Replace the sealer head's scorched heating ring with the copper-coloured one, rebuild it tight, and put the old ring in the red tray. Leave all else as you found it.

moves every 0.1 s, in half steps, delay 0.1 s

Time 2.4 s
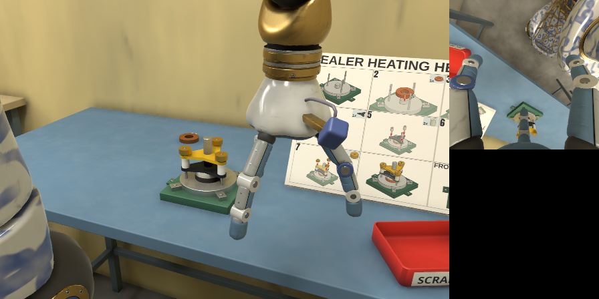C523 R517556351500600501402500522142t500418647i571541647m429541647e452476304

hold
R500496500
R500488500e500488500
R500476500e500476500
R500466500e500464500
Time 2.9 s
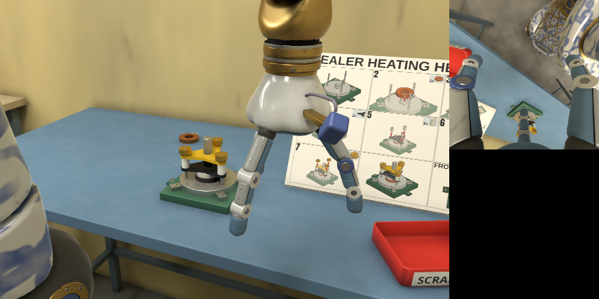C523 R517554351500600501402500522142t500418647i571541647m429541647e452476304

R500456500e500460500
R500448500e499458497
R500450500e499458497
R500456500e500458500
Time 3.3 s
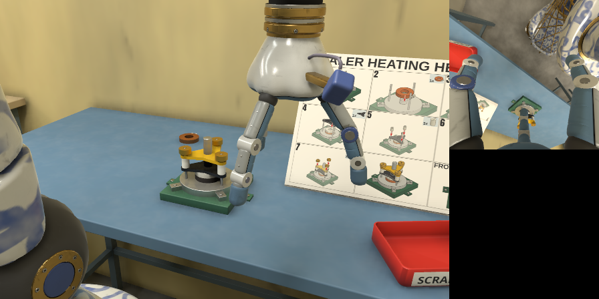C523 R517543351500600501402500522142t500418647i571541647m429541647e452465304

R500458500e499458502
R500458500e500458500
R500460500e502458501
R500460500e500458500
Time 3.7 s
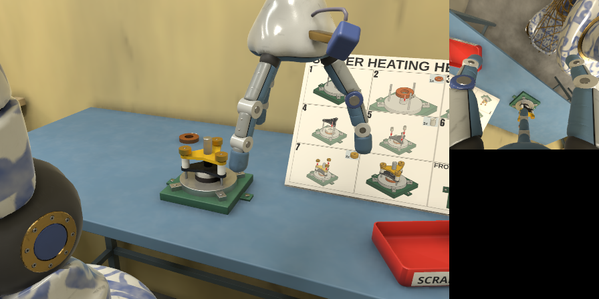C523 R517534351500600501402500522142t500418647i571541647m429541647e451456304

R500456500e500458500
R500454500e500458500
R502460501e502458501
R502462501e502458501
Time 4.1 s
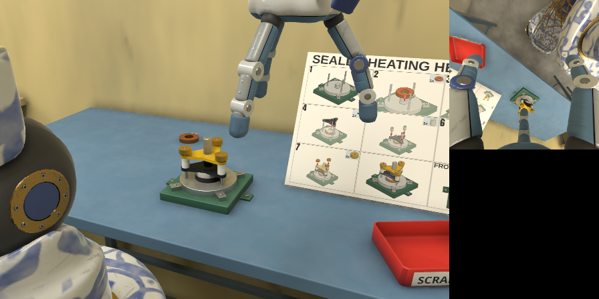C523 R517525351500600501402500522142t500418647i571541647m429541647e452447304

R500460500e500458500
R500456500e498458499
R500458500e500458500
R500460500e500458500
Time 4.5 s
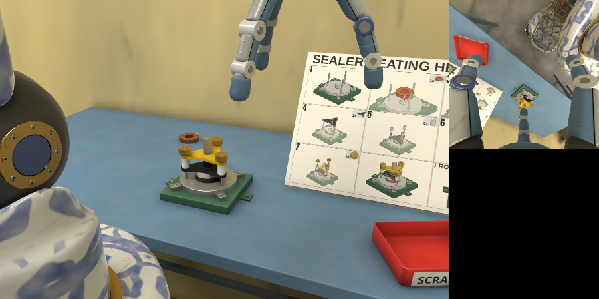C523 R517516351500600501402500522142t500418647i571541647m429541647e452438304

R500460500e500458500
R500464500e499458502
R500474500e501462503
R500486500e501476503
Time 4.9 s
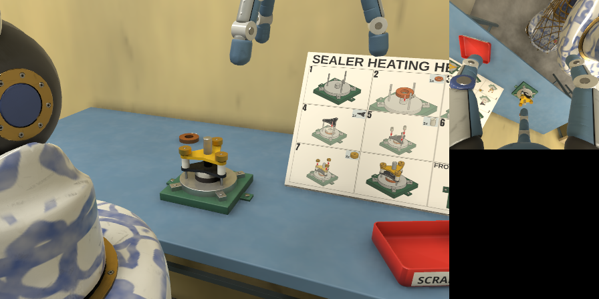C523 R517509351500600501402500522142t500418647i571541647m429541647e452430304

hold
hold
hold
hold
hold
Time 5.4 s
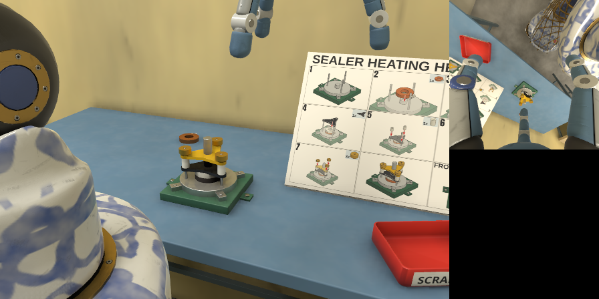C523 R517508351500600501402500522142t500418647i571541647m429541647e452429304

B505505497
B513513493
B521523488
B529531484
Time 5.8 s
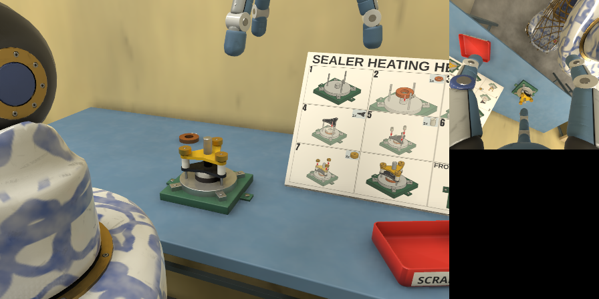C523 R514508356500600501403500524142t500418647i571541647m429541647e448429311

B536537480
B541542477
B544545476
B544546475
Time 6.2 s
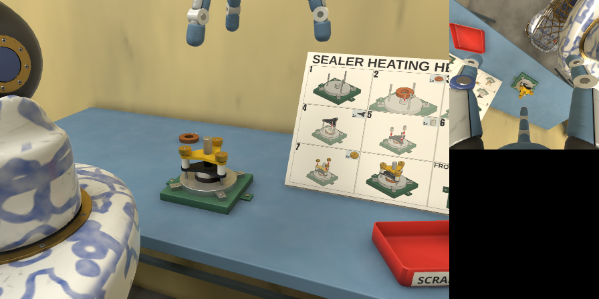C523 R505508370500600501404500529142t500418647i571541647m429541647e439429325

B543545476
B541542477
B536537480
B528530484
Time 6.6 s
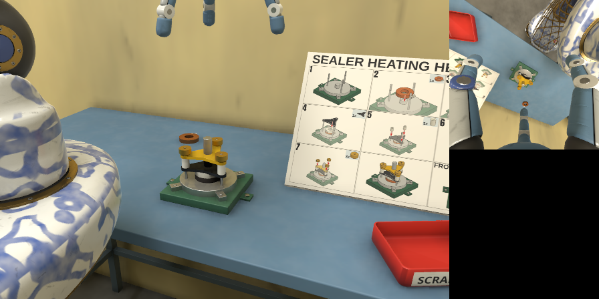C523 R495508389500600500407500536142t500418647i571541647m429541647e424429353

B520521489
B512512494
hold
hold
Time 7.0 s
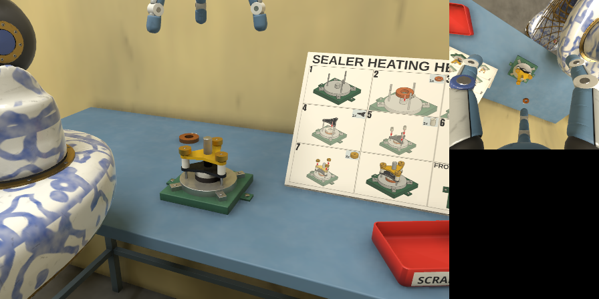C523 R493508395500600500408500538142t500418647i571541647m429541647e421429360

hold
hold
R500512513500506500500t500503500i498499500m502499500
R502526525500516500500t500508500i493496500m507496500
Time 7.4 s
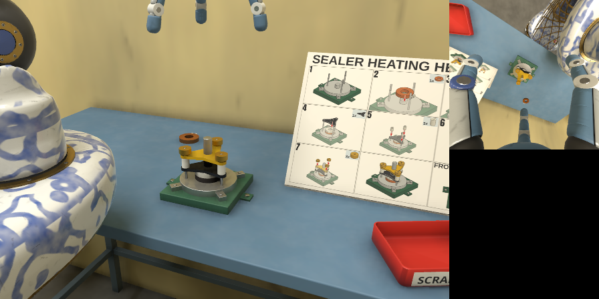C523 R493509396500600501408500540142t500419647i570541647m430541647e421428361

R503546546500526500500t500512500i490494500m510494500
R503560561500536500500t500511500i491495500m509495500
R503572570500542500500t500508500i491495500m509495500
R504578577501546498500t500506500i491495500m509495500
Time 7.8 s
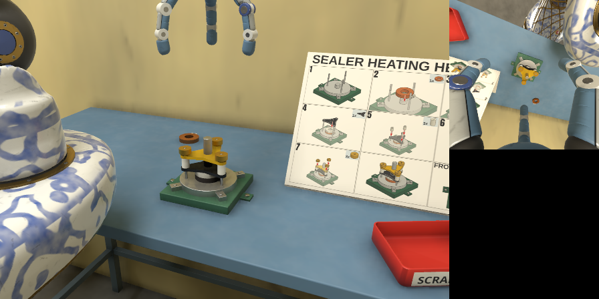C523 R493521407500600500421500561120t500432647i559534647m441534647e428428370

R504582579501548498500t500505500i491495500m509495500
R503582580503550499500t500505500i491495500m509495500
R505582581503550499500t500506500i491495500m509495500
R505582581501548498500t500507500i491494500m509494500
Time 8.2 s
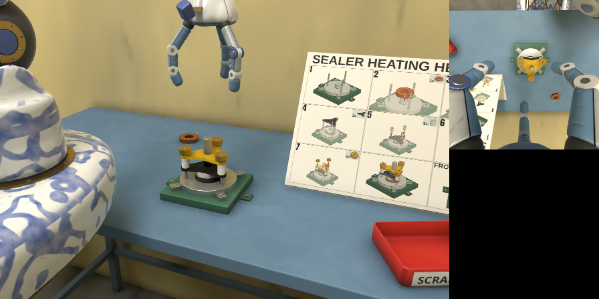C523 R494539424500600500447500585099t500439647i548528647m452528647e440430386

R503582580501548498500t500508500i491494500m509494500
R504580579503548499500t500508500i490494500m510494500
R504574572503544499500t500508500i490494500m510494500
R503564561503536499500t500508500i489494500m511494500
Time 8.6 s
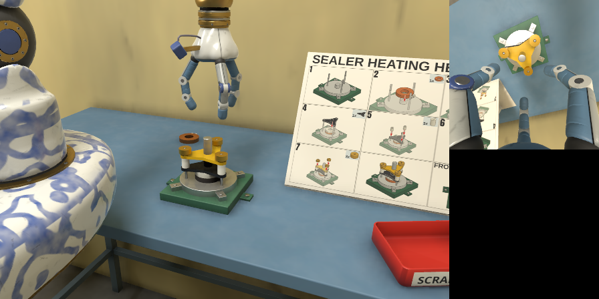C523 R495556441500600499479501598075t500449647i537521647m463521647e449437404

R501550540503524499500t500509500i489494500m511494500
R502536521503512499500t500512500i489494500m511494500
R500518509t500512500i489494500m511494500
R501506503501502498500t500513499i494497499m506497499
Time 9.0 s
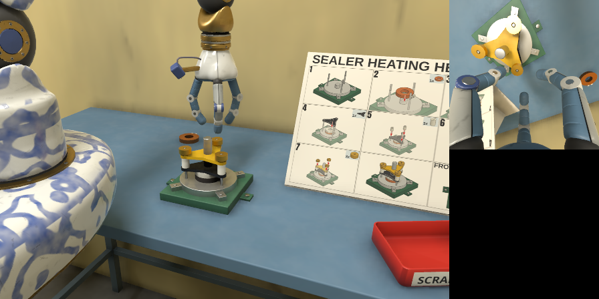C523 R495564447500600500490500599047t500462647i525514647m475514647e452442412

R500500500t500513499i494497499m506497499
Rt500513500
Rt500508497i486492494m514492494
Rt500501500i499499500m501499500
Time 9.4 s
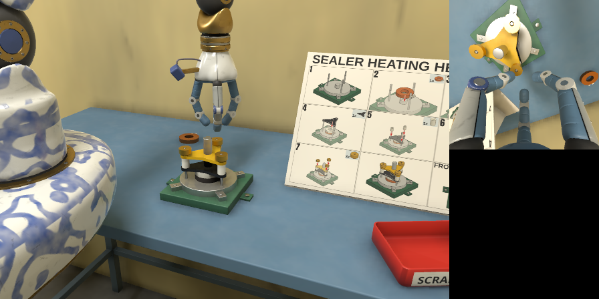C523 R495564447500600500491500600026t500477646i517510645m483510645e452442412

Rt500502500i499499500m501499500
Rt500514495i488493493m512493493
R501500498t500500501i503502502m497502502
R501506489t500498501
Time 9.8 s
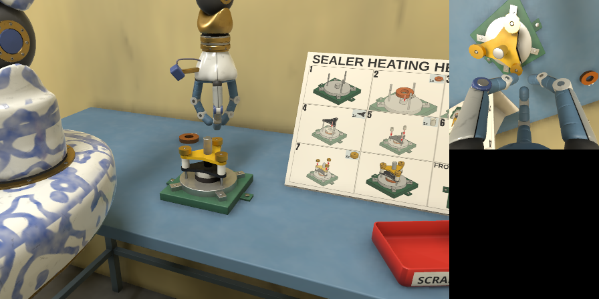C523 R495564447500600500491500600008t500485643i509505642m491505642e452442412

R499516482i510506505m490506505
R500524480t500498501
R501530483
R501528487
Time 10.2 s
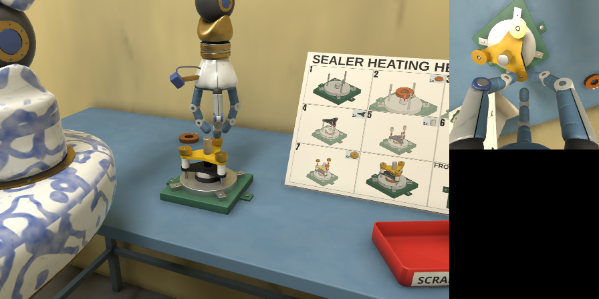C523 R495568443500600500491500600027t500478646i518511647m482511647e453443412

R501524494
R499514497
hold
hold
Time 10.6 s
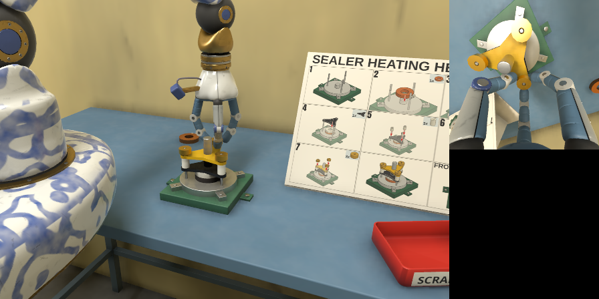C523 R495572442500600500491500600028t500478646i519511647m481511647e456445413

Rt500502500i497498500m503498500
Rt500505500i495497500m505497500
hold
Rt500505500m501499499
Rt500503498i494497497m506497497
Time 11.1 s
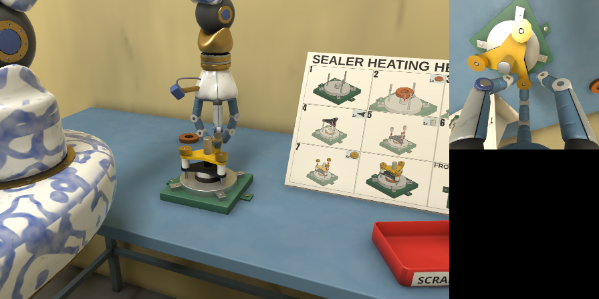C523 R495572442500600500491500600022t500481647i516510648m483510647e455445413

Rt500509495i487492492m514492492
Rt500513493i481489488m519489489
Rt500511495i485491492m515491492
R500498500500496500500
R500498500500476500500
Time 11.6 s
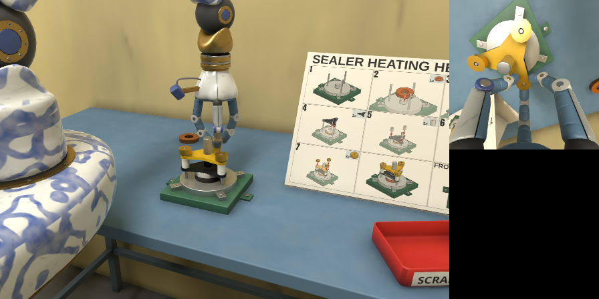C523 R495572442500600500490500600019t500482646i515509646m485509646e456445413

R500498500502456501500m515491492
R502498501502450501500
R502498501500452500500t500512494i486489491m519493490
R502498501500460500500t500514493i485487490m522493489
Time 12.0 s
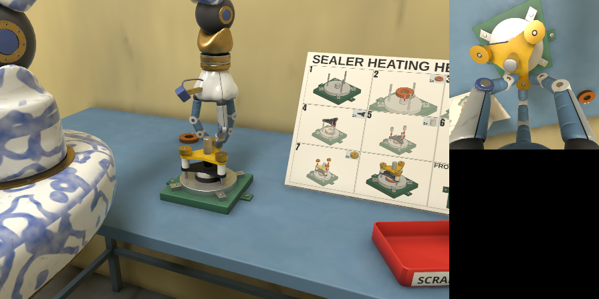C523 R495572442500600500462500592019t500482646i513510646m482506647e458444411

R504498502500468500500t500516492i485485489m525494487
R502498501500474500500i485484489
R500498500500478500500i484483488m523496489
R500498500500482500500
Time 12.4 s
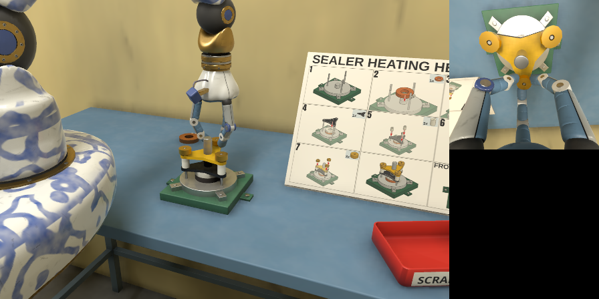C523 R495572442500600500442500581018t500482646i513512646m484504646e459444410

R498498499500482500500i485480488m523498489
R498498499500482500500m523499489
R498498499500482500500i486479488m524501489
R498498499500482500500
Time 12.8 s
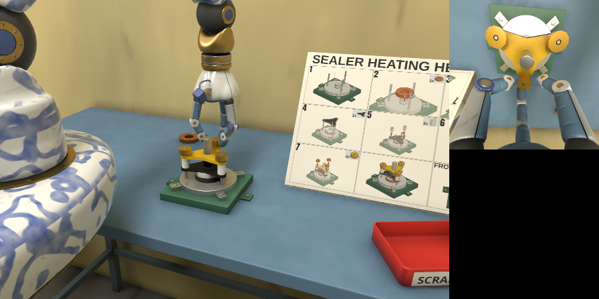C523 R495572442500600500432500573018t500483646i512512646m484503646e460444409

R498498499500482500500i487477488m525502489
R498498499500480500500i487476487m525503488
R498498499500480500500i488475487m526504488
R498498499500480500500t499514493m526506489
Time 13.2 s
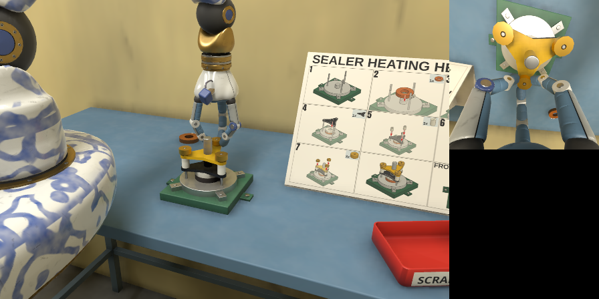C523 R496572442500600500423500564018t500483646i512513646m484502646e461444408

R498498499500480500500
R498498499500480500500
R498498499500480500500
R498498499499480502500e500500500
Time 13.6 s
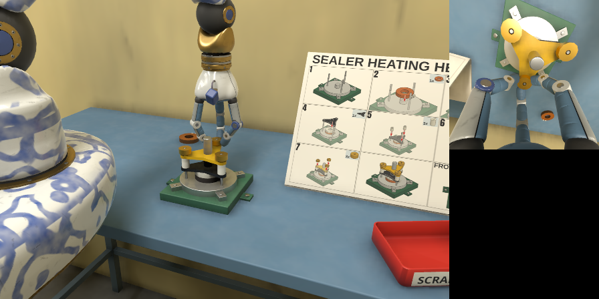C523 R496572442500600500416500554018t500483646i513513646m484503646e462444407

R498498499499482502500
R498498499500488500500
hold
hold
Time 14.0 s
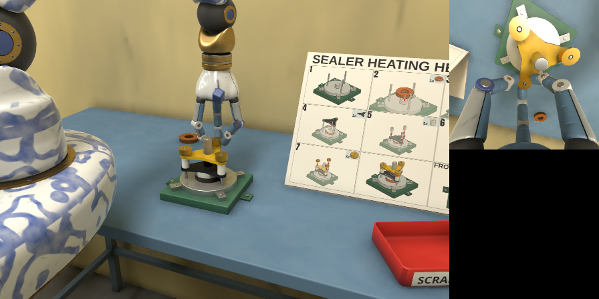C523 R496572443500600500411500545018t500483646i518508647m488508646e462444408

Rt499514493i480482486m519499490
R499498497500500500500t499514493i478486487m516496491
hold
Ri476488486m514495492
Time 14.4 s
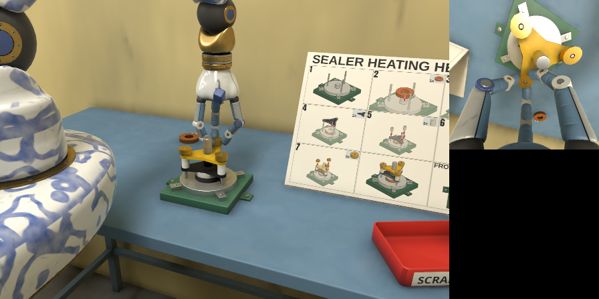C523 R496572443500600500411500545019t500483646i522504647m491511645e462445408

hold
R500500500i475489486m514494492
hold
Ri474490486m513493492
hold
Ri475490487m512493493
R497498497t500506497i487495495m506497497
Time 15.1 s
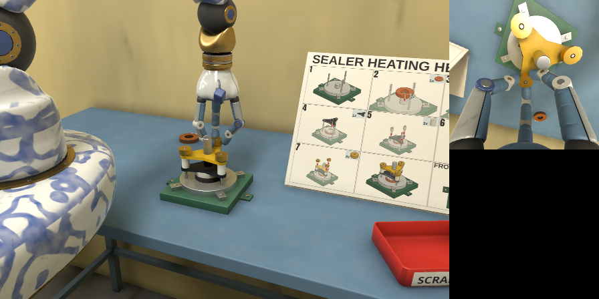C523 R496572443500600500411500545019t500484645i521505647m491510645e462445408

R496498494t500499500i500499500m500501500
R494500493i501500500m500501500
R496500494t500499500i502500500m500501500
Rt500499500i503501500m500501499
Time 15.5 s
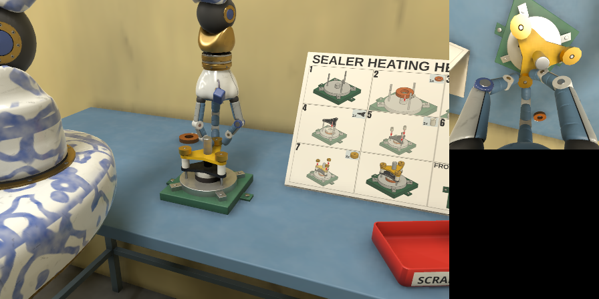C523 R496572443500600500411500545023t500481646i522505647m488511646e462444407

Rt500499499m500501499
hold
Rm502501499
hold
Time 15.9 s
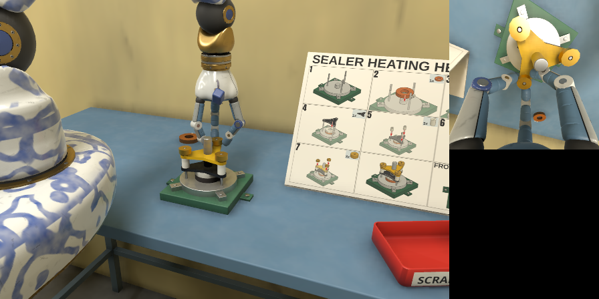C523 R495572442500600500411500545027t500479645i524506647m487513646e462444407

Rm503501499
R498490499t500501500
R498474499t500498501i498502500m500498500
R500462500500510500500i489502499m496496501
R502458501500524500500i488500499m496496501
